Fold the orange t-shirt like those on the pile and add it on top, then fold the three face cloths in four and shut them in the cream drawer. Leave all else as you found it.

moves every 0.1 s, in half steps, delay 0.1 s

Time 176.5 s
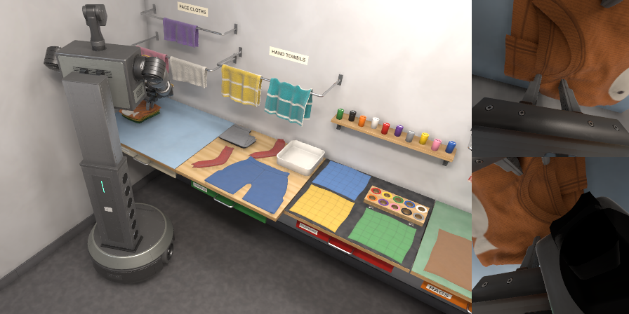C536 R361818817475596509551505586034e402747750 L333818832479598505457495410034e301746773

R495502493500500500490 L496502491500500500490
R495502493 L496504491
R495502493500500500493 L495504493500500500492
R495502493 L495504493
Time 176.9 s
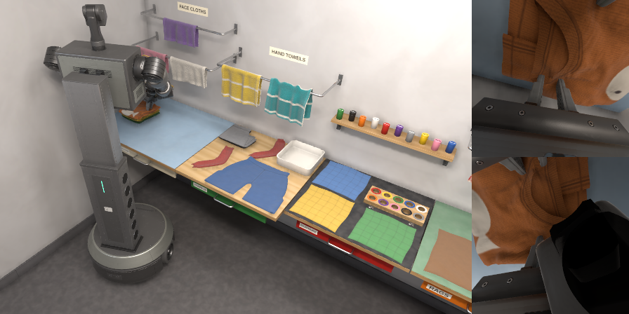C536 R360818815475596509551505586024e402748748 L333818831479598505457495410024e300748772

R497502493500500500494 L495504493500500500494
R497504493 L495504493
R497504495 L494504492
hold
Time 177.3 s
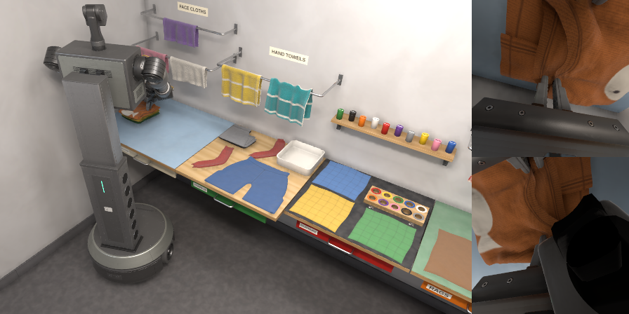C536 R359818814475596509551506586012e401749747 L332818829479598505457496410011e299749770

R498502498
L498504498
R498504498500500498494 L498504498500500500495
R498504498500500498494 L498504498500500500495
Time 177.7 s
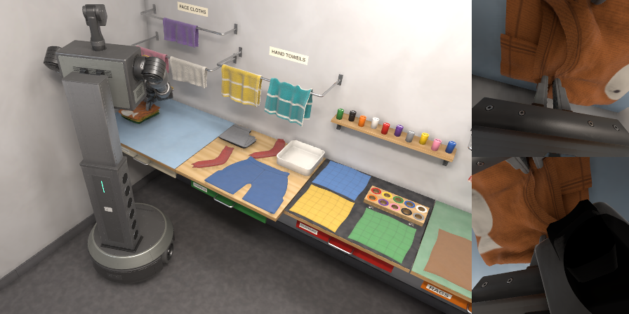C536 R359818814475596509551505586012e401749747 L332818829479598505457496410011e299750770

R498502498500500500494 L497504497498500500495
L498504500
hold
R500504500
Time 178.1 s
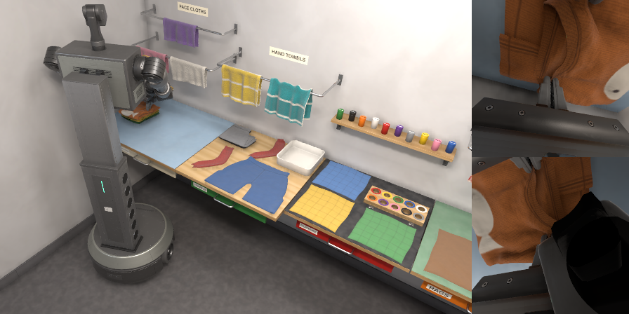C536 R359818813475596509551505586007e401750747 L332818829480598504457495410003e299750770

hold
hold
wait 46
R500496500505500495500 L498496498507500497500
R498488498512500492500 L497488495513500495500
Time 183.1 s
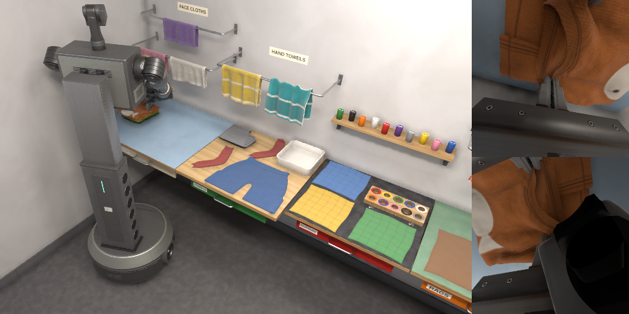C536 R359818813475596509551505586007e401750747 L332818829479598504457495410003e299750770

R497482495514500491500 L494484492516500493500
R495478493515500489500 L494478492516500493500
R496474491517502489500 L495474493516502491500
R494472488517502489500 L495472493517504489500
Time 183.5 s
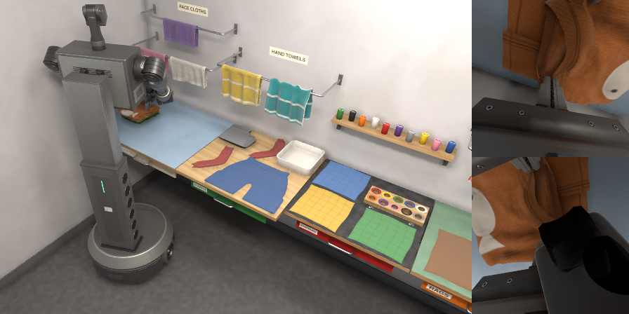C536 R359815813480597517551495586007e402754742 L331815828483598514457505410003e295756764

R496470489517502489500 L494470490517504489500
R494470490517502489500 L494470490516504491500
R497482493 L497480495511502496500
hold
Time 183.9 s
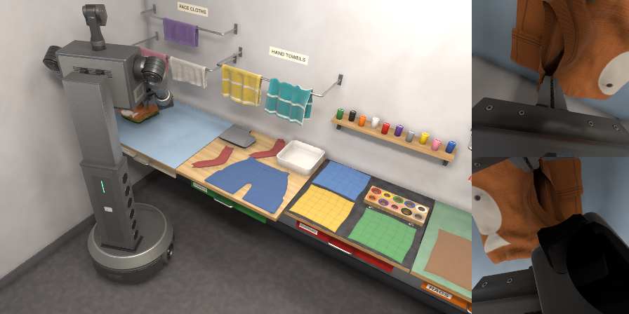C536 R358809810488595529551481584006e403759736 L330809826490596526455519413003e291763756

hold
R500502502500500500500
hold
hold
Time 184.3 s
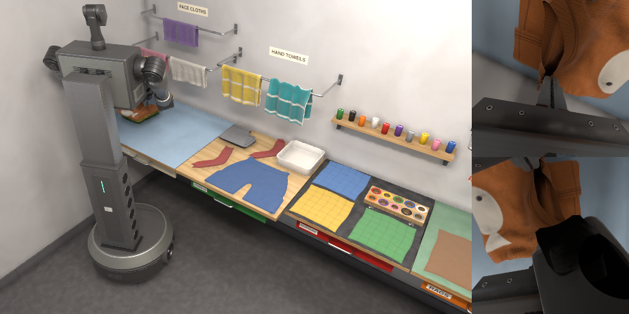C536 R357808810488595530551479583006e403760736 L330808826491596528455521413003e290763756

hold
hold
hold
hold
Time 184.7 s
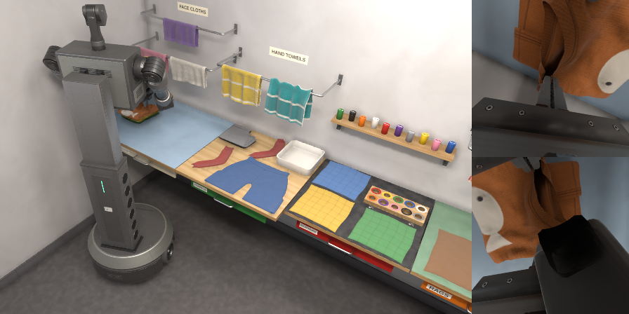C536 R357808810488595531551479583006e403760736 L330808826491596528455521413003e290763756

hold
hold
hold
hold
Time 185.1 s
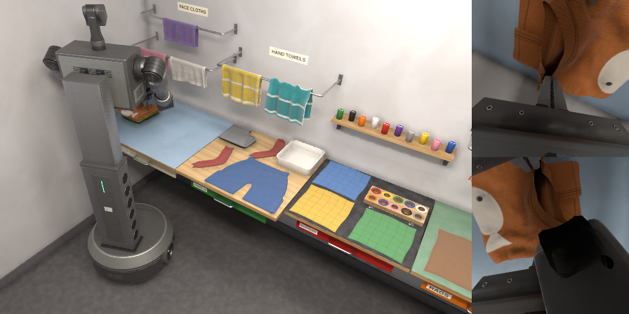C536 R357808810488595531551479583006e403760736 L330808826491596528455521413003e290763756

hold
hold
hold
hold
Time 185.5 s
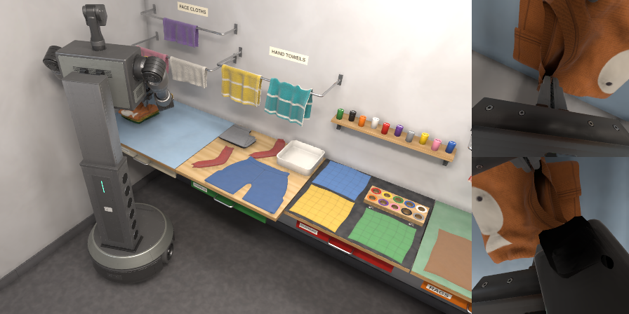C536 R357808810488595531551479583006e403760736 L330808826491596528455521413003e290763756

hold
hold
hold
hold
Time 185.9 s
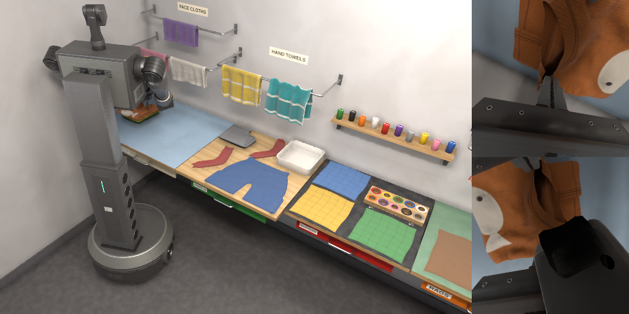C536 R357808810488595531551479583006e403760736 L330808826491596528455521413003e290763756

hold
hold
hold
hold
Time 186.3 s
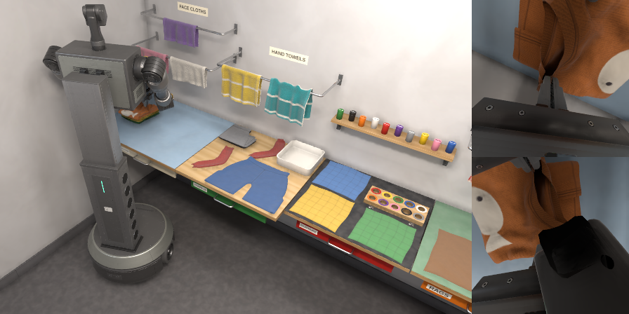C536 R357808810488595531551479583006e403760736 L330808826491596528455521413003e290763756

R501492494510502494500 L501492496505498495500
R503484488517502489500 L502484492512496492500
R502480482522502486500 L501480488514494491500
R500478484522502486500 L501478488515494489500
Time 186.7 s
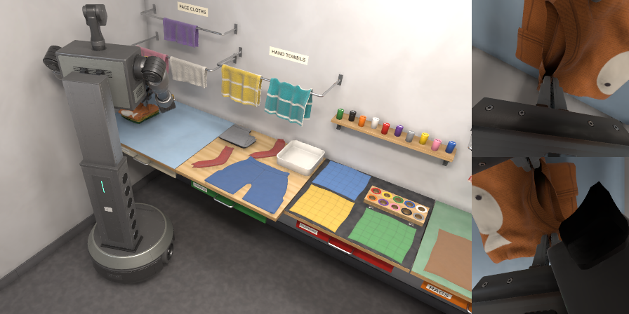C536 R358806809493592537551471581006e405761734 L331806825493594532457527414003e289765754

R502478484519502488500 L502480490515492489500
R503478486517502489500 L501480494512492491500
R505480487517500487500 L501482494512490492500
R503480486517500489500 L502482492512490492500
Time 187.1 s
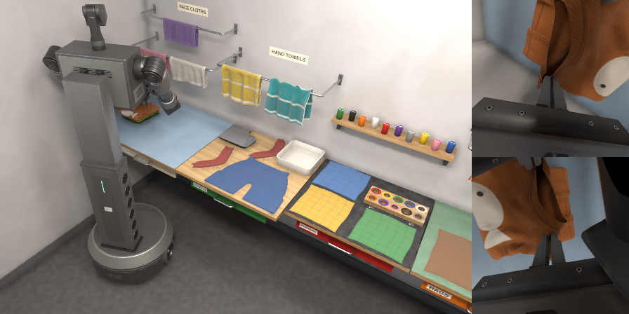C536 R358802806501587550549456575006e411762732 L331802823498591541464538414003e285768750

R503488488510500494500 L502488492
L499494496
hold
L500500502
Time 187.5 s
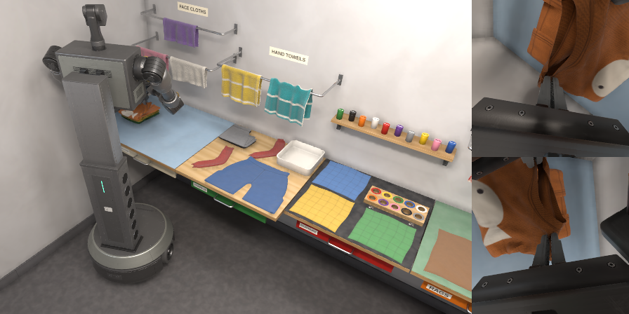C536 R359800804504583555547450573006e416761733 L331800822498589545468542415003e282768749

hold
hold
hold
B494500503
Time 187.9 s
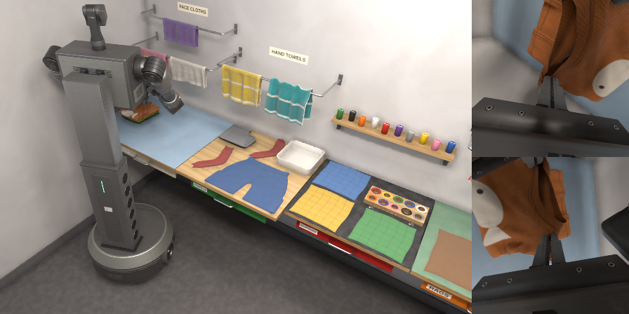C536 R358800804504584555547450573006e416761733 L331800822498589545468542415003e282768749

B482500510
B466499519
B452499527
R494492488 L492492488 B444498531
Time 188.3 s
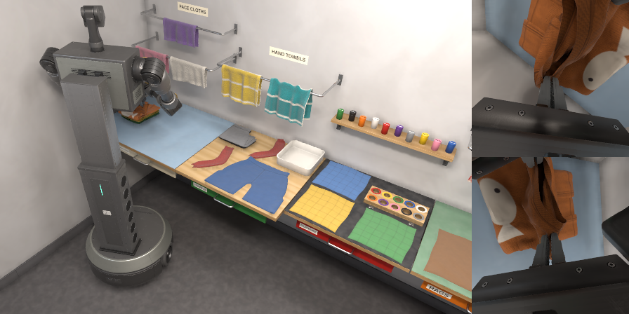C536 R353801797502584554544451575006e413761728 L325801814496590544471541414003e279768741

B441498532
B446498530
B455499523
B471499515
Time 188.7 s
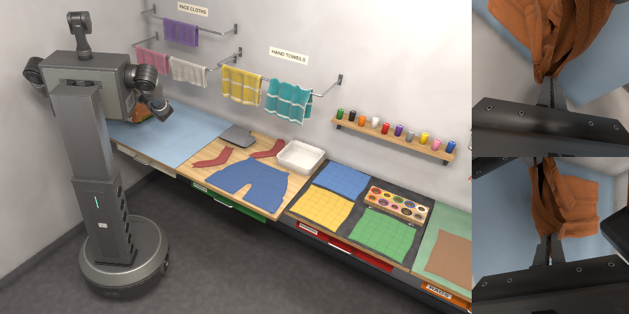C536 R337799773498583555538450578006e404761711 L308799787493589545479543412003e269769712

R505504507 L505504507 B486500507
hold
hold
L501504504
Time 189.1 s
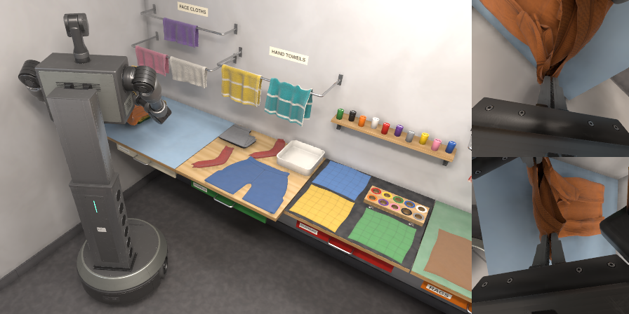C536 R335800768496584555536450579006e402761706 L305800782492589544481542412003e267768702

hold
hold
hold
hold
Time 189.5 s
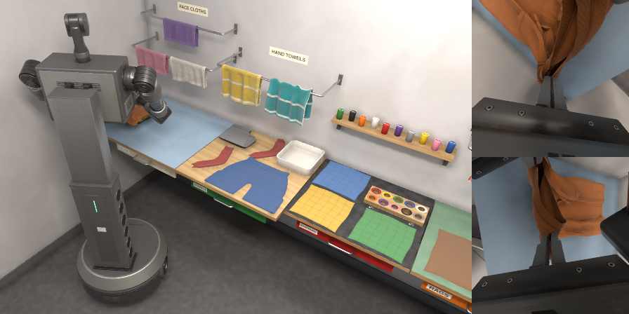C536 R335800768496584555536450579006e402761706 L305800782492589544481542412003e267768703

hold
hold
hold
R494508490502498500500 L495508493
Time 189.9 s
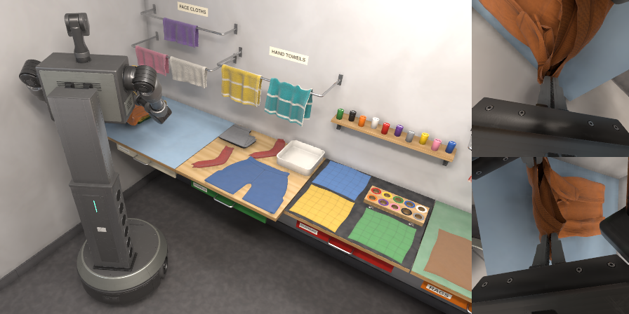C536 R335800768496584555536450579006e402761706 L305800783492589544481542411003e267768703

R487520483502496500500 L490518490500502500500
R483526478502496498500 L485526486500504498500
R481524477502496498500 L485524486500504498500
R483522478502496500500 L485524486498504498500
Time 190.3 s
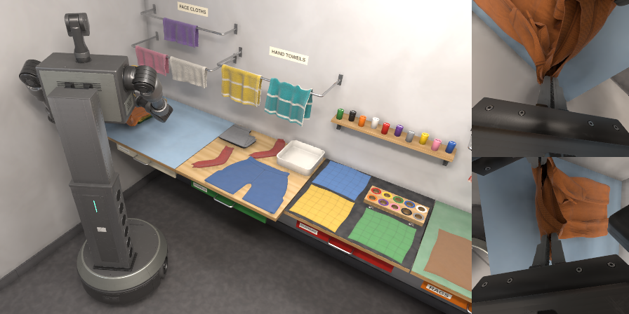C536 R332804765496583556534449579006e403760707 L303804780493589545479542412003e263769701

R484524478502496500500 L487524487
R484526478502494500500 L487526487500504500500
R484526480502494500500 L487524487500504500500
R483530478504494501500 L485530486500504498500
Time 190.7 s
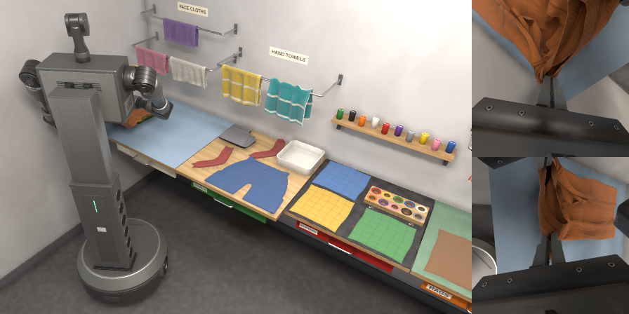C536 R329809761494582557532447579006e404758710 L300809778495589544477542412003e257769699

R484534478 L487534487498504498500
R486536478504494501500 L485538486498506498500
R488538479506494501500 L486538489500506498500
R488538479506494499490 L486538489500506500500
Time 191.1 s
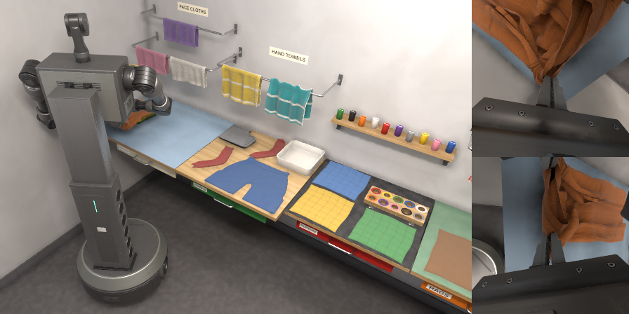C536 R326816756491580559529445578006e404755714 L297816775498590544475542413003e250769698

R488536479504496499500 L488534489500504500500
R493522486502496500500 L492522492
L497510497500502498500
L500500500
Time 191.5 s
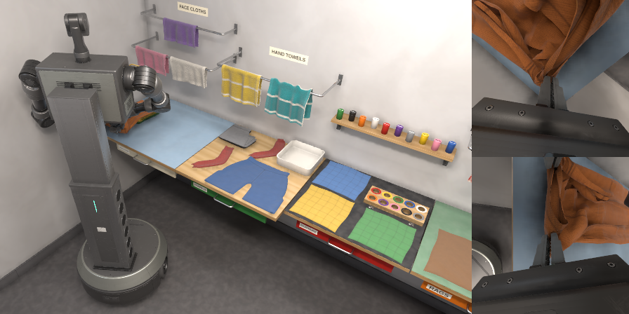C536 R324822753489578562528443577005e402752717 L295822773499590544473542413003e242766698

R500500498500500500500
hold
hold
hold
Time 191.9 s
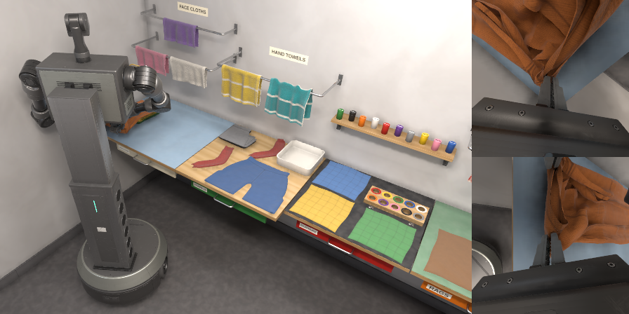C536 R324822753489578561528443577005e402751717 L296822773500590544473542414003e242766698

hold
R500500498 L498500498
R491506484500498500500 L491506488497496503500
R480510469500496500519 L483510476494490507521
R477508464498494500500 L480510469493490505500
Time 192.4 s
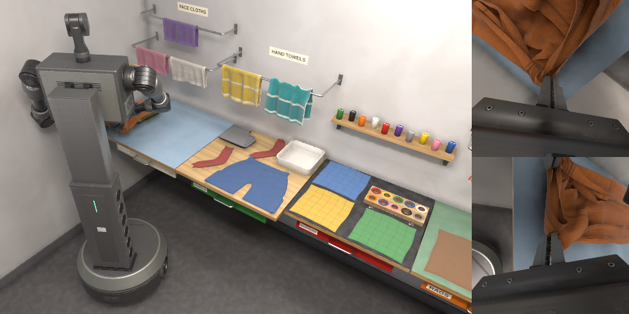C536 R324822752489578561527443577005e402752717 L295822772499590543473541413003e242767697

R479502465496494501500 L481504467493492503500
R479498458491498504500 L478500460493496503500
R478492454487500505510 L479494456493496503510
R497470477487502503500 L491472475
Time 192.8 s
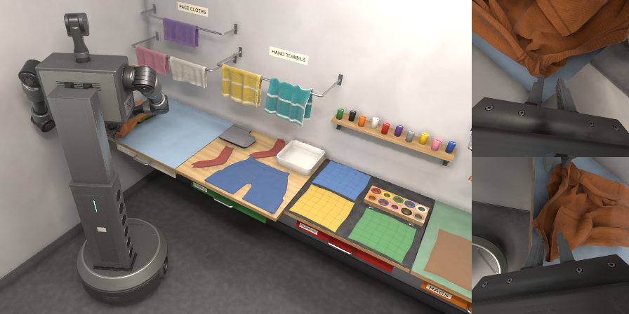C536 R319823744486580558526446580024e400754715 L291823765494592539477537410024e244770691

R521446505490506500500 L510446502500498500500
R537432525492508498500 L522430519504500501500
R545432529495508497500 L527430525504500499500
R552436534493508496500 L532434532505502497500
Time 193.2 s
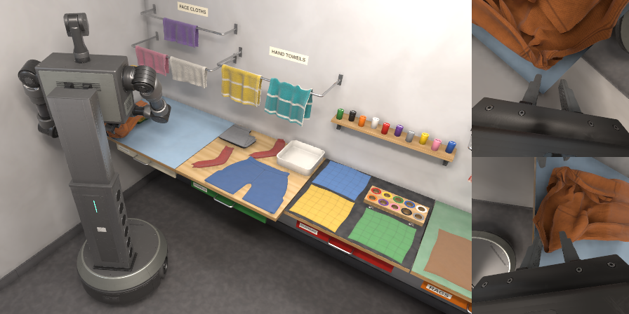C536 R322814743487584552529453583034e403762704 L291814764494592538478536409034e258775684

R559440538491508496500 L536440539506506493500
R568444542489510495500 L539442546506508493500
R565450537489510493500 L539448544506506493500
R544468524 L526466529
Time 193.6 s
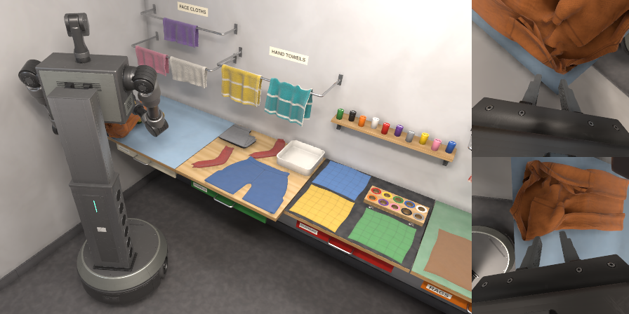C536 R333801751492588547532458585034e397772687 L298802771499591541476540411034e274775688

L510486510502502498500
R502496502500502498500
hold
L500500500
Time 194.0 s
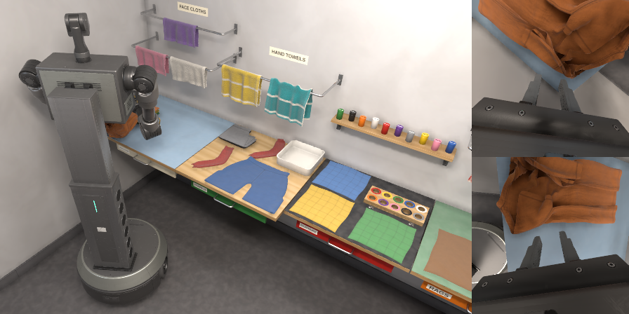C536 R339797754495589544534460585034e391774682 L302797775501590543475542413034e278774690

hold
Le483504494
Le474506488
Le470506487
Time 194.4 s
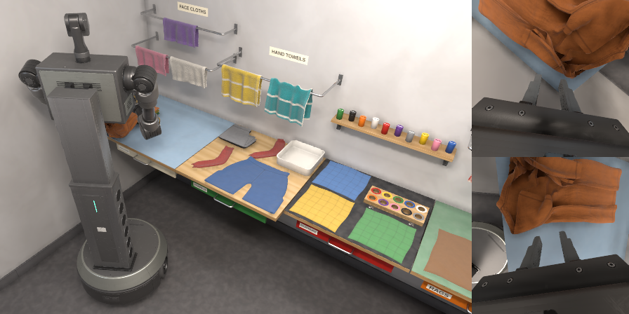C536 R339797754496589544534459585034e390773683 L302797775501590543475542413034e277774690

Le472504489
Re492500498 L500500500e473504492
Le475504494
Le476502497
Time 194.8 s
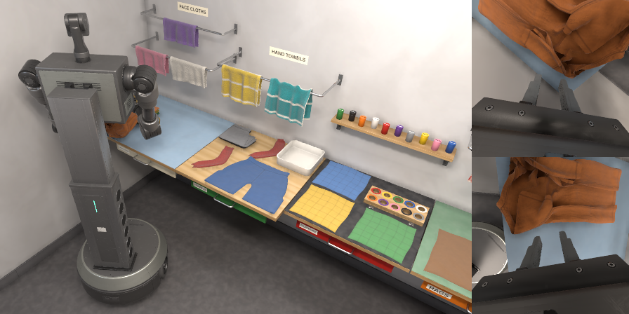C536 R339797754496589545534459585034e390773683 L302797775501590543475542413034e272775688

R507502495 L503506497498504500500
R520508484498500500500 L509518486489512502500
R532514475496500499500 L517528479481518504500
R537516472496502499500 L522532474478520505500
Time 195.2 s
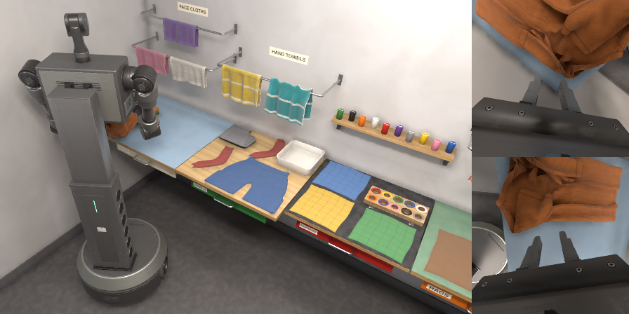C536 R340798753496590544534460585034e390774681 L302799774502592540472539412034e271775687

R539518474496502499500 L520532476479520503500
R537518473495502497500 L516532475479520503500
R532518475 L518534475478522505503
R525518479496502499500 L518538475478522507500
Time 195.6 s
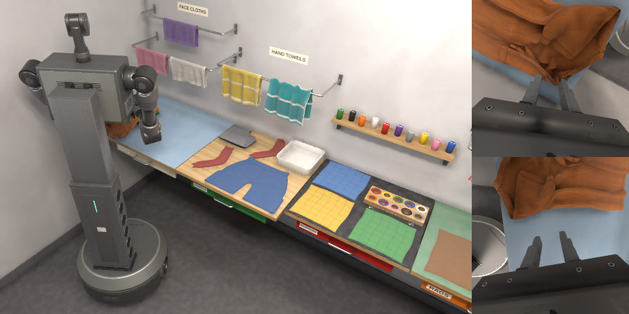C536 R348801748497591541534462586034e392777673 L306805769505597525459525412034e282775686

R524520485496502499500 L518542475477520509500
R520520486494502499500 L519542478477520509500
R520520484495500497500 L517542477477520509500
R518520484 L516542477479520510500
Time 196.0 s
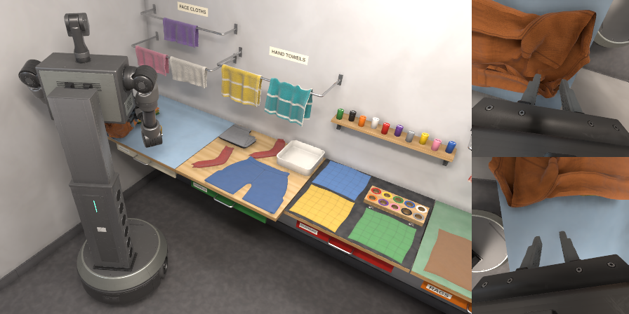C536 R353805744498592539535464587034e395778668 L310814764502600509445509417037e286773689

R515516487496500499500 L515534479484516507500
R510510494 L509518488491510504500
hold
R500500500
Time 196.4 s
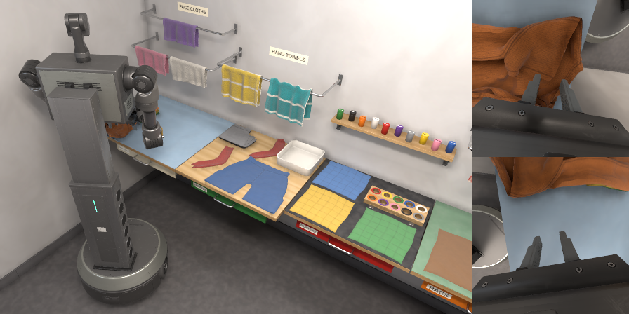C536 R356809742499593536535467588034e396778665 L313820760498600498436497423037e287772691

hold
L500500500
hold
L502510500498502502500
